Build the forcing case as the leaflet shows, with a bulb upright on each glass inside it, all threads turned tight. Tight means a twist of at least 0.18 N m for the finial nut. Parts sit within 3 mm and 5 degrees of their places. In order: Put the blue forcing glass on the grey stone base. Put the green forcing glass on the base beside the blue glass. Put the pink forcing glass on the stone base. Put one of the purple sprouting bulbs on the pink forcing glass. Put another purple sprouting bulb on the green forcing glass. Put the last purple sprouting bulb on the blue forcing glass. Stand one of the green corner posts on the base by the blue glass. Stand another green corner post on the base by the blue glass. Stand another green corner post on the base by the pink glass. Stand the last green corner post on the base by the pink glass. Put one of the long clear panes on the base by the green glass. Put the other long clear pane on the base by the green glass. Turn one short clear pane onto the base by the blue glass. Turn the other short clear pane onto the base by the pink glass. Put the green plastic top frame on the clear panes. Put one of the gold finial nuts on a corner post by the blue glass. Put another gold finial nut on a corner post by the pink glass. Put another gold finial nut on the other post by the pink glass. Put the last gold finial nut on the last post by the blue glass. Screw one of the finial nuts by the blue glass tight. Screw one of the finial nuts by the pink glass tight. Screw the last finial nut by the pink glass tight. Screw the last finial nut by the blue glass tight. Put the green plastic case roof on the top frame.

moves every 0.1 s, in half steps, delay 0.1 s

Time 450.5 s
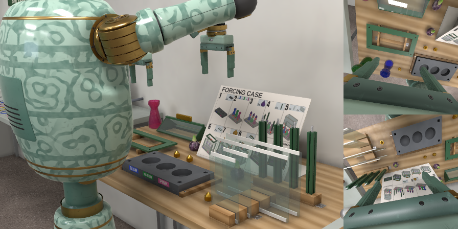C514 R536557613500600500439500579110e543498541 L467578700500600500560500420110e395536690

hold
R503500490500506500500 L490504497500504500500
R510504473500514500500 L477510492500508500470
R518508452500526500500 L459518487500514500500
R525510434500536500500 L446524482500520500500
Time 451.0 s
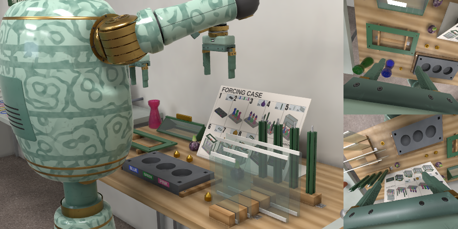C514 R537558609500600500445500583110e544499539 L463580699500600500557500418080e393536690

R532514417500544500500 L432532477500524500500
R539516407500552500500 L422538476500528500500
R538516403500554500500 L418542474500530500500
R538516401500554500500 L416544475500530500500
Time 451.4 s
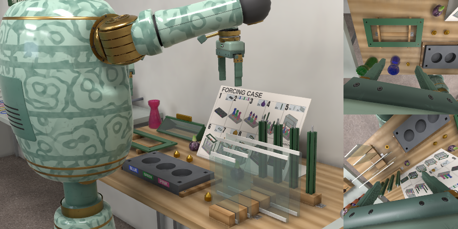C514 R545561592500600501477499597110e548501522 L448588694500600500540500409080e378536687

R540518401498554500500 L420550474498528502500
R540518403498556500500 L426558476498526502500
R541518405500554500500 L440564481500522500500
R542518402500554500500 L455566488500516500500
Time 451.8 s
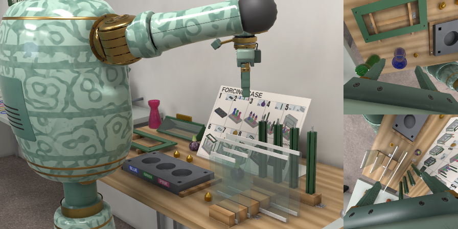C514 R554565571500600501518499598110e547506501 L432600689500600500521500402080e362530683

R540516403498554500500 L471558492500510500500
R541516405498554500500 L486546495
R537514415500548500500 L496528498
R530512427500540500500
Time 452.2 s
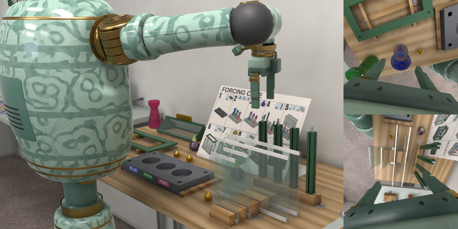C514 R562568550500600501555499583110e541511482 L427611688500600500515500401080e359529681

R524510442498532500500
R517506461498522500500
R510504479500512500500
R503500492500506500500
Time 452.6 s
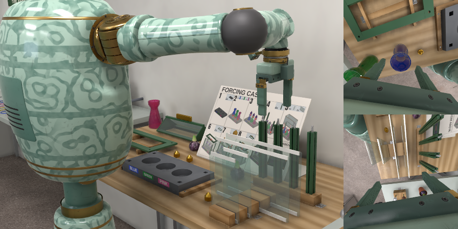C514 R567570539500600501571500570110e536513474 L427612688500600500515500401080e359530681

hold
hold
hold
hold
L500512500
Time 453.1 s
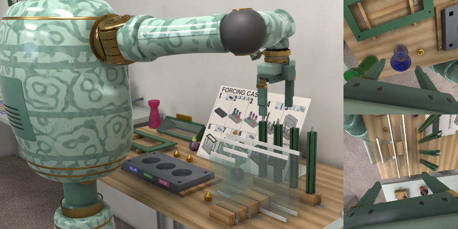C514 R567571538500600501573500569110e535514473 L427612688500600500515500401080e359530681

L500526502
L500538502
L498540500
L500532498
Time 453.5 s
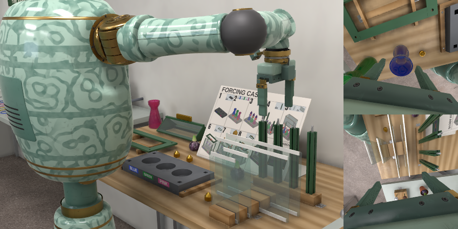C514 R567571538500600501572500569110e535514473 L427618688500600500515500401080e360532681

L500524500
hold
L498504500
hold
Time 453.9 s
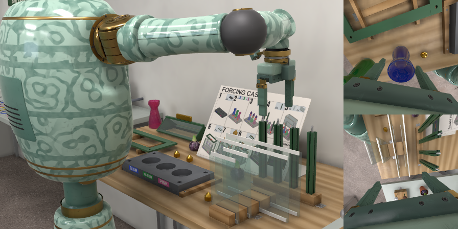C514 R567570538500600501572500569110e535514473 L427622688500600500515500401080e362536681

L500498500500500500474
L500498500
hold
hold
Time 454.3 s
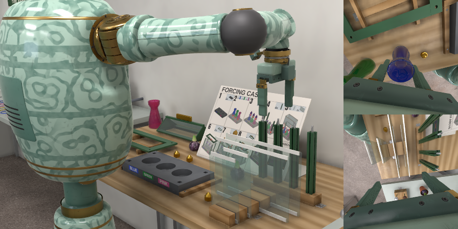C514 R567571538500600501572500569110e535514473 L427622688500600500515500401059e361536681

L500492500
L500478500500500500494
L500470500
L500470498
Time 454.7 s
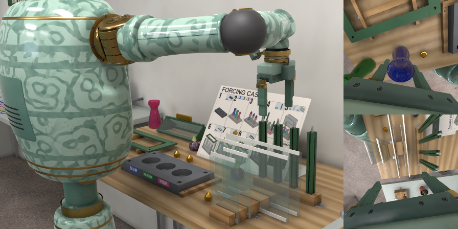C514 R567570538500600501572500569110e535514473 L427619688500600500515500401059e361534681

L500478498
hold
hold
hold
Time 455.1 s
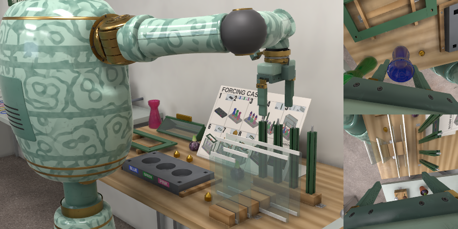C514 R567570538500600501572500569110e535514473 L427616688500600500515500401059e360532681

L509478489
L522460476
L545456456
L561462437
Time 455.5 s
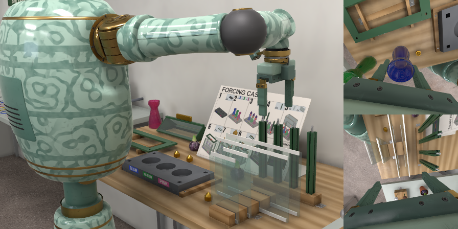C514 R567570538500600501572500569110e535514473 L430611685500600500515500401059e361532681

L573470428
R500500500 L576476424
L576482422
L576486422
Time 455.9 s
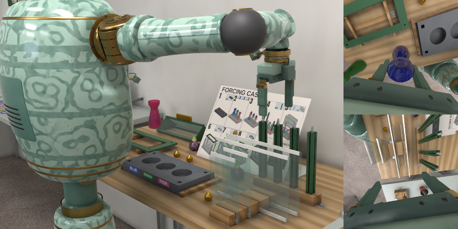C514 R567571538500600501572500569110e535514473 L446605669500600500515500401059e373542684

L578490424
L580492421
L578498422
L574506426
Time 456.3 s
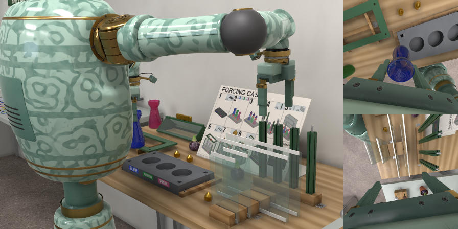C514 R567571538500600500572500569110e535514473 L463603652499600500515500401059e394552684

L559518439
L543528455e552534470
L522532476
L507530491
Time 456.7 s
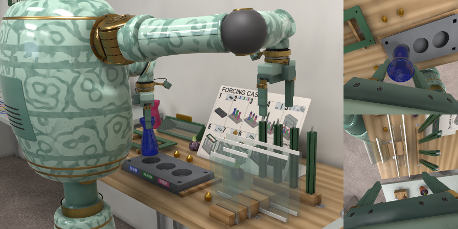C514 R567571538500600501572500569110e535514473 L474607640499600500515500401059e412558679

L500518498
L498504500
hold
hold
hold
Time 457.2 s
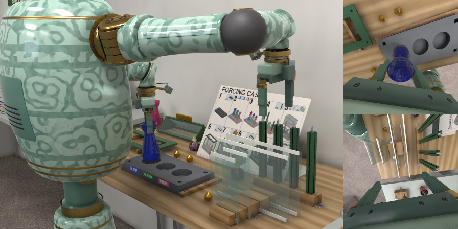C514 R567571538500600501572500569110e535514473 L475611640500600500515500401059e412562677

hold
L500510500500500502500
L500520500500500504500
L500528498
L498532498
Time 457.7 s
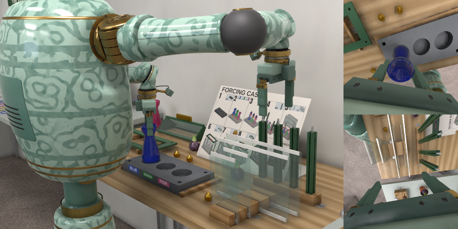C514 R567571538500600501572500569110e535514473 L475614640498600500515501401059e413562676

L498526498
L498518500
L500508500
hold
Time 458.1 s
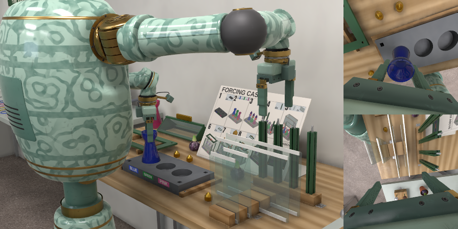C514 R567571538500600501572500569110e535514473 L475619640498600500515500401059e411565674

hold
L500500500500500500515
hold
hold
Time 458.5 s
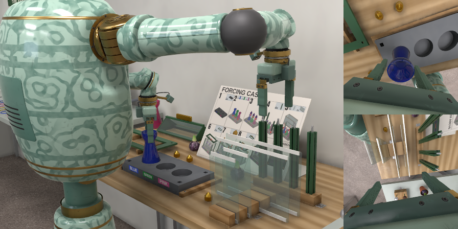C514 R567571538500600501572500569110e535514473 L475619640498600500515501401074e412565674

L498500500
L498486500
L500462500
L500434500
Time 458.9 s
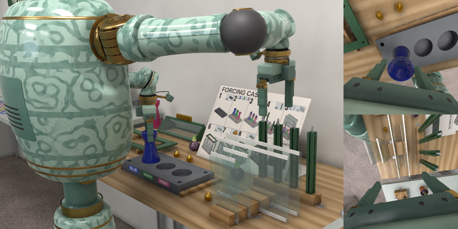C514 R567571538500600501572500569110e535514473 L475617640498600500515501401074e412565674

L500410500
L500398500e526438530
L500394500e528430530
L500394500e528424528
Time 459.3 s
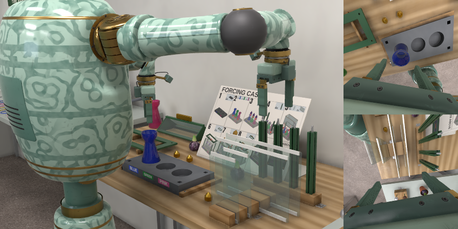C514 R567571538500600501572500569110e535514473 L475598640498600500515501401074e416554680

L500396500e526420524
L500414500
L498436500
L498460500
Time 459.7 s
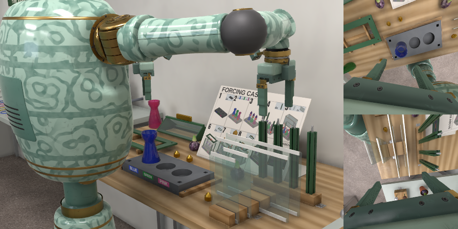C514 R567571538500600501572500569110e535514473 L475578640498600501515501401074e421539685

hold
L500496500
hold
hold
R498496500 L500496498e500486502
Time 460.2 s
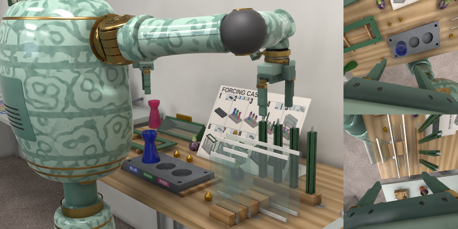C514 R567571538500600501572500569110e535514473 L475574640498600500515501401074e422534686

R498484500e498492498 L500484498e496450504
R500470500500500498500e498484498 L500470500e494418506
R500458498e498474498 L498456500e492404505
R498446498e498470500 L498446498e494404500
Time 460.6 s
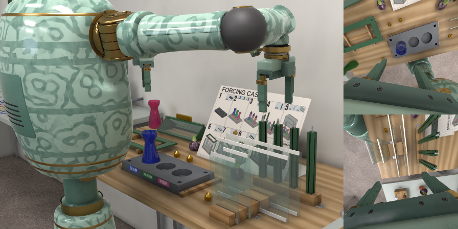C514 R567567538500600501572499569110e535512473 L475571640498600501515501401074e421524687

R498446500e498464500 L500446500e494412496
R500454500e498460502 L500454500e494424496
R500454500e498460502 L500454500e496428496
R500460500e498466500 L500460498e496440496
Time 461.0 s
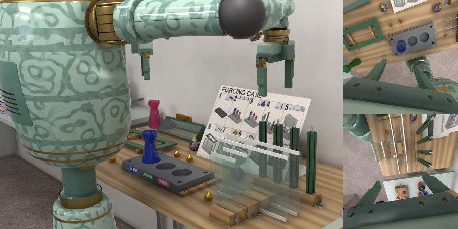C514 R567556538500600501572499569110e535504473 L475560640498600501515501401074e420505687

R500462498e498466500 L500460498e496442496
R500458500e498460500 L500456500e496438496
R500454500e498460502 L498454500e496432496
R500458500e500462502 L498458500e498432496
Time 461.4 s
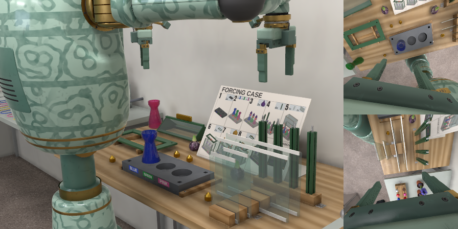C514 R567547538500600501573499569110e534496473 L475551640498600501515501401074e420492686

R498470500e500468502 L500468500e500442496
R498482500e500482502 L500482500e500460498
R500494500 L500494500e498480500
Le500496500
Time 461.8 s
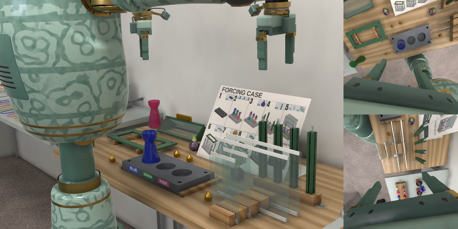C514 R567541538500600501573499569110e534490473 L475544640498600501515501401074e419479685

hold
hold
L496500502
L483510515500502500500
